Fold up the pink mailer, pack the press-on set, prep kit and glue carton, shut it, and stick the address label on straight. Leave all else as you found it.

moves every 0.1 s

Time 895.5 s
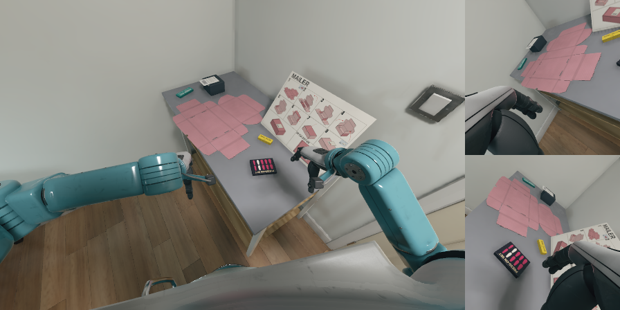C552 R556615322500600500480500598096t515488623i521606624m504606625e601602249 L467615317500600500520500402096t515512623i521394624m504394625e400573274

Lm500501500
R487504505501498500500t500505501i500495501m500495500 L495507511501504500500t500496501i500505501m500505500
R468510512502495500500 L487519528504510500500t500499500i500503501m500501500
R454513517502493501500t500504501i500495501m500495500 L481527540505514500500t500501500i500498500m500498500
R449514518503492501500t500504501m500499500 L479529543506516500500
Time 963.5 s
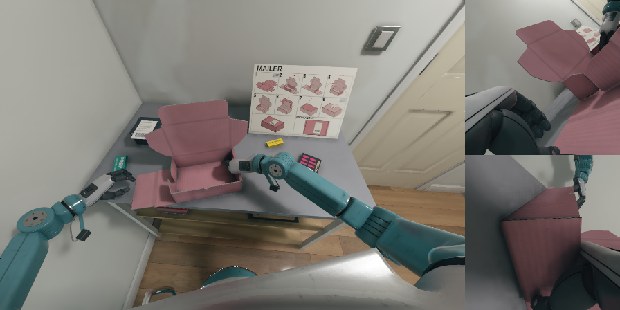C551 R502641349482573566402489485004t512538622i520556623m505558623e586603275 L406637323530580553460561431024t515473624i521434625m504434625e398601216

L499501502
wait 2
L501507503499500500500
L503513504
L507512505
L511506504
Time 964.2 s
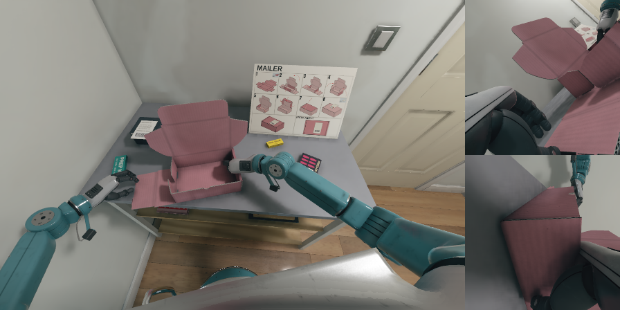C551 R502641349482573566402489485004t512538622i520556623m505558623e586603275 L408640324530580552460560431024t515473624i521434625m504434625e400602218

L509498503
L505491502
L503487502
L504486502t503497500e491493497
L506485502503502497500t504496500
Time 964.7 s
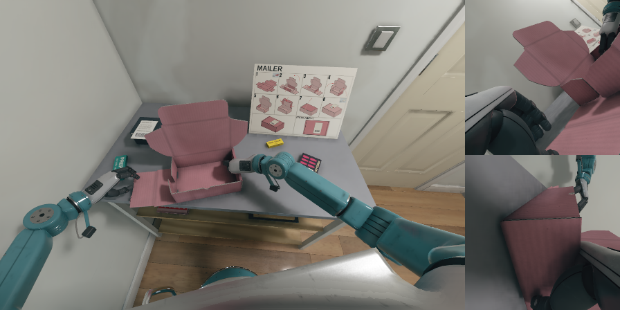C551 R502641349482573566402489485004t512537623i520556623m505558623e586603275 L411634325530580553459560431028t512476624i521434625m504434625e398601216

L509485502507504494500
L512487502509505493500t506494500
L515490502510505492500
L517493503510505492500t509491499
L519497503509506492500t510490499
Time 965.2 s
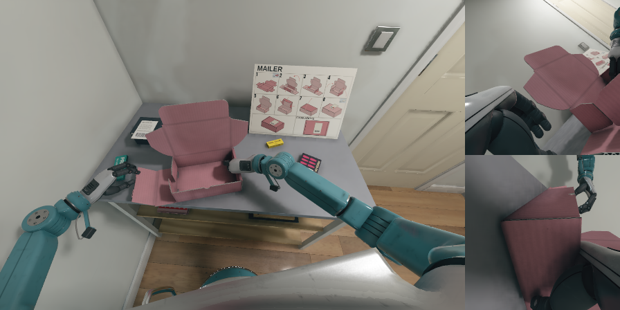C551 R502641349482573566402489485004t512537623i520555623m505558623e586603275 L415627325540568561461574444028t509476625i521434625m504434625e403604217

Rt505515494 L519510504506506494500t512491499
L515524506503505496500t511500500i500498500m500498500
L512530506500505498500t507515503i500494500m500494500
L512529506499505500500t503523507i500499500m500499500
L514517507498506503500t501540511i500495500m500495500
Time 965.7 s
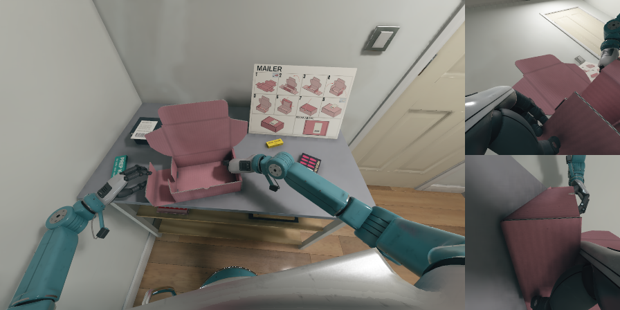C551 R502641349482573566402489485004t512537622i520555623m505558623e586603275 L423634327551561561461579453027t522470623i522424626m503432624e408607224

L515494510498506504500t495516503i500506499m501498500
L517480510498506505500t494509500i499501499m501490501
L520474511498506506500t494498499i499504499m501491502
L524473511498507506500t497503500i498499499m501483503e486491508
L528474511499508506500t499508500i499492500m501480501e487491512
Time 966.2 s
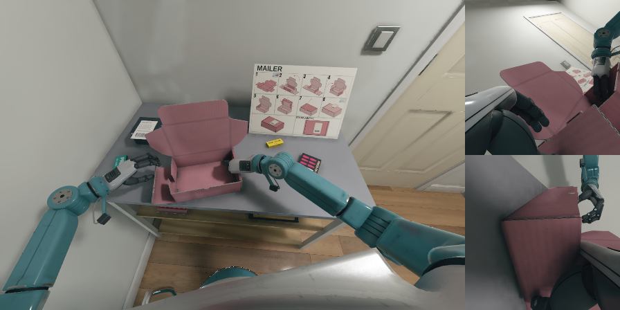C551 R502641349482573566402489485004t512537622i520555623m505558623e586603275 L433622331550568553447573456047t514484625i521425625m505420626e404604227

L532478510501508504500t501514500i500486500m500486500e494495515
L534483510502508502500t502512499m499494499
L533489510501508500500t502509499m499500500
L532495510501506500500t502503500
L532501509500503500500t500498500
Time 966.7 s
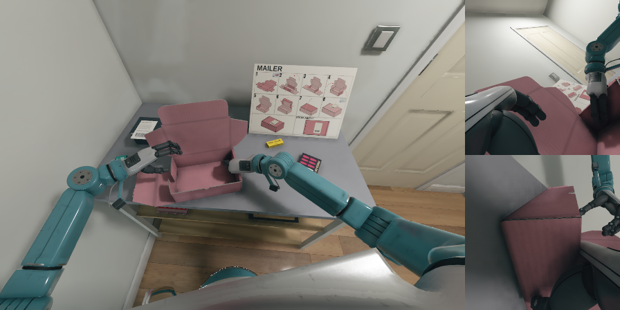C551 R502641349482573566402489485004t512537622i520555623m505558623e586603275 L451615335554569548440572465073t516499624i521412625m504411625e404603236

L531505508
L507500504501499497500t499496500
L475490498503498495500
L454489493503497494500
L450493492503498495500t500497500i500503500m500502500
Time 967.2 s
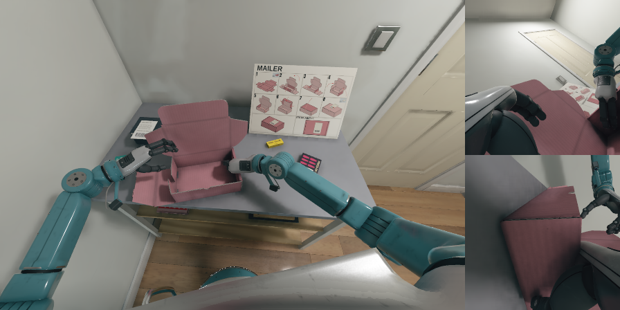C551 R502641349482573566402489485004t512537622i520555623m505558623e586603275 L444612334557564551445577466068t515495624i521412625m504411625e405604234

L450500492502499496500t500491500i500508500m500507500
L450504491502500497500t500487500i500513500m500512500
L451511490501500498500t500487500i500512500m500512500
L454517490t500498500i500501500m500501499e488492500
L469515494500500499500t501487498i500508499m500504499e491493501
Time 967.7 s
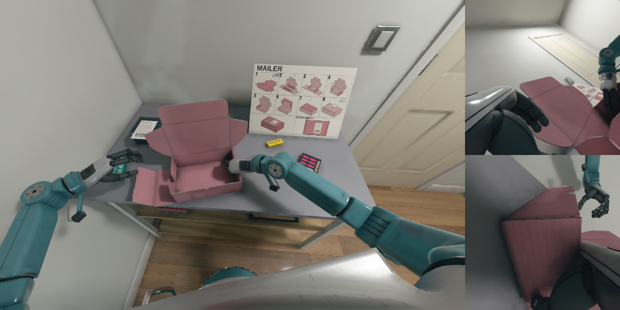C551 R502641349482573566402489485004t512537622i520555623m505558623e586603275 L421615328560560553449580468043t515482624i521425625m504423625e399601232

L487507499t500499500i500503500m500504500
Lt500498500
Lt500497500i500502500m500501500
Lt501482496i500512497m500504498
L496503501498498501500t500507500i500493500m500495500
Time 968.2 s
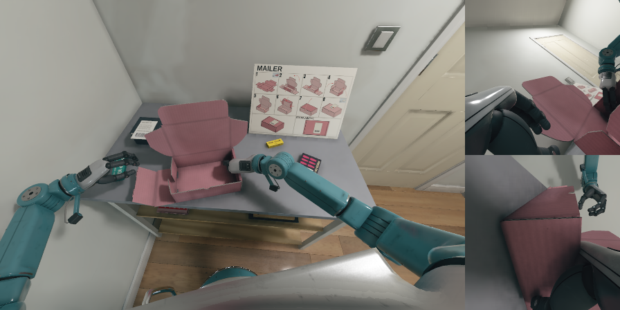C551 R502641349482573566402489485004t512537622i520555623m505558623e586603275 L418617328560560554449580468022t516469622i521435624m504428624e398600232

L488505499494493501500t500518501i500484501m500489501
L482510498492489501500t499525502i500478501m500484501
L481519498491488501500
L486529499493490501500i500494500
L494539501496493500500
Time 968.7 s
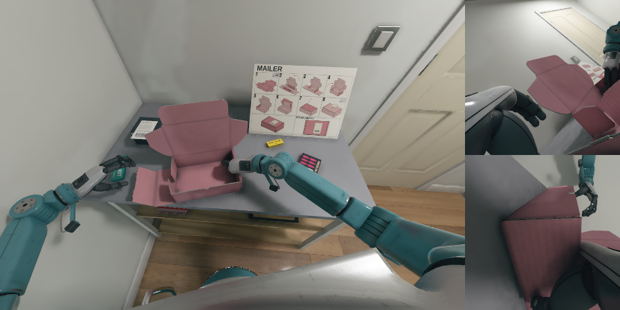C551 R502641349482573566402489485004t512537622i520555623m505558623e586603275 L410626326549567555455574450067t515494624i521412625m504412625e398601226

L505539503499496499500
L519522505502498498500
L529505507503499498500
L533498507503500498500
L530496507502501498500e510506497
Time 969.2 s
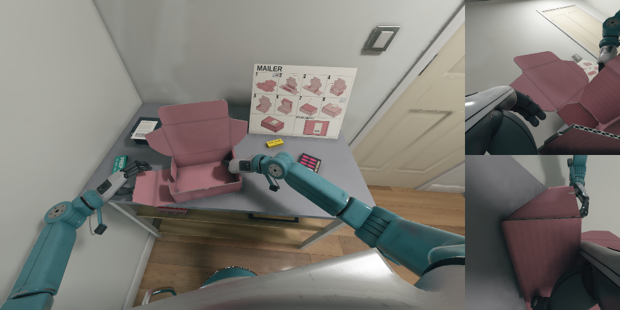C551 R502641349482573566402489485004t512537622i520555623m505558623e586603275 L422633328550563559459577452068t515495624i521411625m504412625e407606226

L522490506501503501500
L517483506499505504500t501500500
L517479507499506505500
L519478508499507505500
L523478508499508506500t502497500
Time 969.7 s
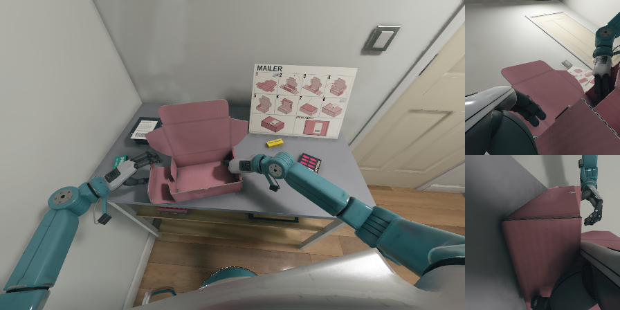C551 R502641349482573566402489485004t512537622i520555623m505558623e586603275 L432623331550568553448573456072t514498624i521411625m504412625e404604227

L527479508500508505500t502495501
L532482509501508503500
L534487509502508501500t502495501
L533493509501507500500
L532498510500504500500t501499500
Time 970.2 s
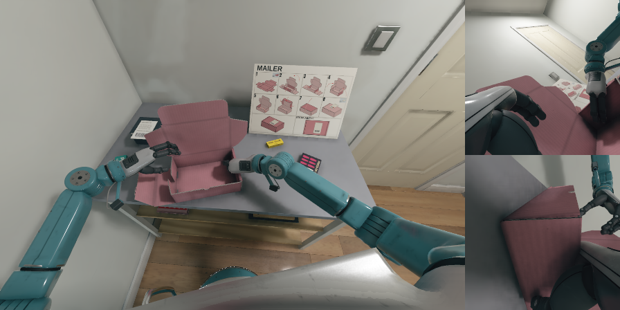C551 R502641349482573566402489485004t512537622i520555623m505558623e586603275 L449616334554570547439571465067t516493625i521411625m504412625e404603235

L532504510500502500500t500501499
L522504507501500499500e509503505
L491495501502498496500
L463488495503497494500t499501500
L450490492503498495500
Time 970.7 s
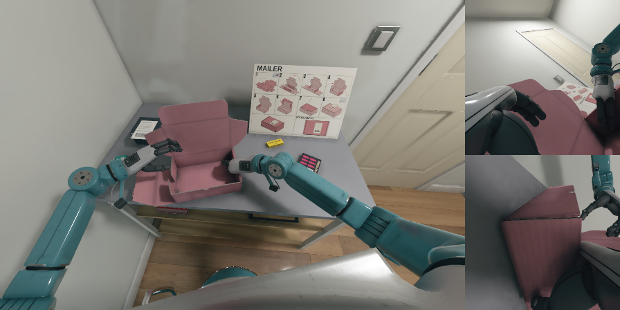C551 R502641349482573566402489485004t512537622i520555623m505558623e586603275 L447613335557565551444576466068t515494624i521411625m504412625e406604236

L449497491502499496500t500494500i500505500m500504500
L450502491502500496500t500488500i500511500m500510500
L450507491502500497500t500487500i500512500m500512500
L452514491501500498500t500490500i500511500m500512500
L461517492t500493500i500504500m500502500
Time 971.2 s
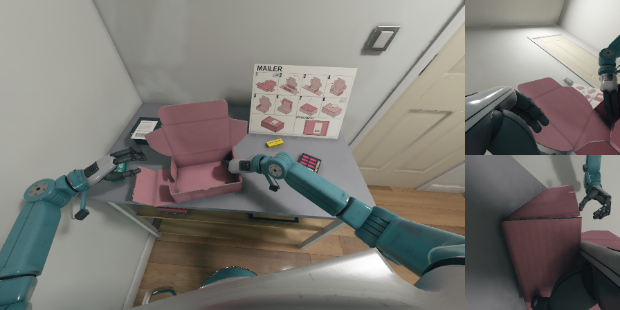C551 R502641349482573566402489485004t512537622i520555623m505558623e586603275 L422616329560560553448580469040t515481624i521426625m504425625e400601232

L479511496t500502500m500501500
Lt500499500i500502500m500502500
L499501502t501488498i500509499m500506499
Lt499500500i500501500m500501500
L499502502499499500500t500501500i501500500m500500501
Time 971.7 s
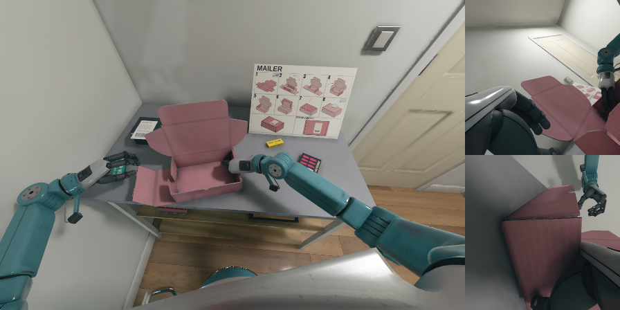C551 R502641349482573566402489485004t512537622i520555623m505558623e586603275 L418617328560560553448579468032t515476624i521430625m504428625e399600233

L493504500496495500500t500507501i500495501m500496501e495498491
L484506498493490500500t500510501i500490501m500491501e492498483
L480514496492488500500t500515500i500485500m500486499
L482523497492488500500t500513500i500487500m500488500
L490534500495491500500m500493499
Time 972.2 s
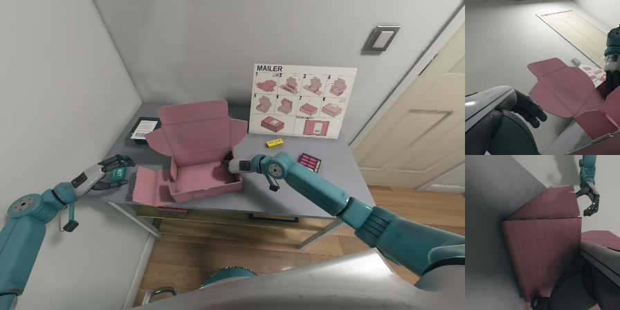C551 R502641349482573566402489485004t512537622i520555623m505558623e586603275 L410624326550566555455575451064t515492624i521413626m504413626e397600226

L499542502498494500500
L512532504500497500500
L525513506502499499500
L531501507503500497500
L532497507503500497500
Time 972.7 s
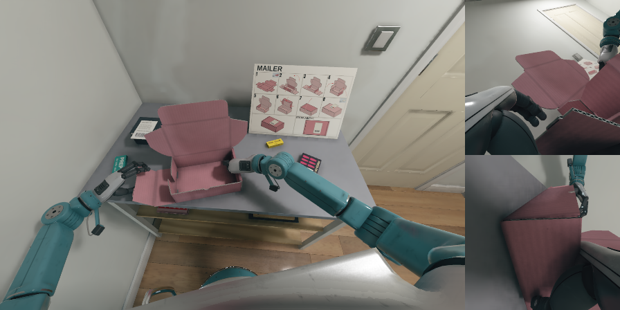C551 R502641349482573566402489485004t512537622i520555623m505558623e586603275 L420633328550563559459577451068t515495624i521412626m504412625e406606226

L527492507502502500500e505503498
L520486506500504503500
L515481506499506505500
L517479507499506505500
L521478508499507505500
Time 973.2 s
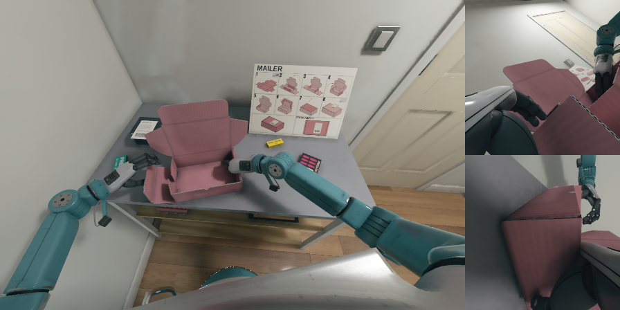C551 R502641349482573566402489485004t512537622i520555623m505558623e586603275 L431625330550567555450574455071t514498624i521412626m504412625e404605226

L526478508499508505500t501497500
L530480509500508504500t501495500
L533484509502508502500
L535491510502508501500t502494500
L534497510501506500500
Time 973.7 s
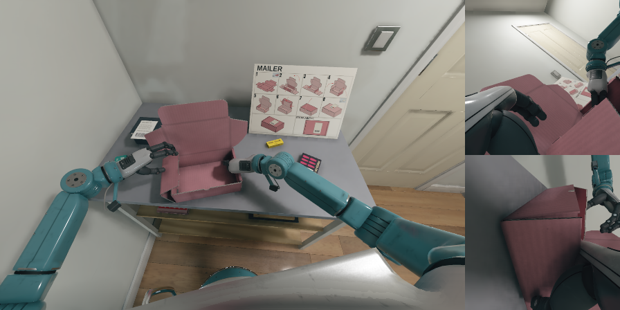C551 R502641349482573566402489485004t512537622i520555623m505558623e586603275 L447615334553570548440571464067t515494624i521412626m504412625e403603234

L534503510500504499500t502497501
L532507509
L508500504501499497500t501501501
L476490498503497495500
L454489494503497494500t500503500e485495486
